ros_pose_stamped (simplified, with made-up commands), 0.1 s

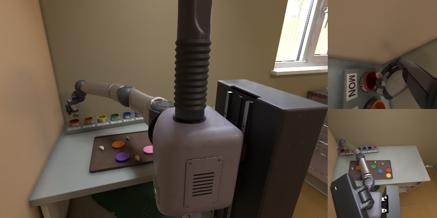R 487 -659 75, -1 0 -100, 79 -61 -1, 6, tips 15 25 91, 15 51 91, 5 37 57, -9 35 50. Base. Camera 167 335 461, -17 -92 -35, -98 18 0
pose: {position: {x: 0.4870, y: -0.6589, z: 0.0748}, orientation: {x: -0.899, y: -0.439, z: 0.002, w: 0.002}}
gripper: {position: 0.0063}
thumb: {thumb_x: 0.0151, thumb_y: 0.0253, thumb_z: 0.0905}
index: {index_x: 0.0150, index_y: 0.0511, index_z: 0.0912}
middle: {middle_x: 0.0053, middle_y: 0.0373, middle_z: 0.0567}
ring: {ring_x: -0.0089, ring_y: 0.0347, ring_z: 0.0501}
base: {forward: 0.0000, left: 0.0000, turn_left: 0.000}

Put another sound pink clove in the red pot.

pose: {position: {x: 0.4864, y: -0.6587, z: 0.0571}, orientation: {x: -0.899, y: -0.439, z: 0.000, w: -0.001}}
gripper: {position: 0.0029}
thumb: {thumb_x: 0.0151, thumb_y: 0.0276, thumb_z: 0.0899}
index: {index_x: 0.0150, index_y: 0.0490, index_z: 0.0902}
middle: {middle_x: 0.0053, middle_y: 0.0374, middle_z: 0.0569}
ring: {ring_x: -0.0089, ring_y: 0.0348, ring_z: 0.0501}
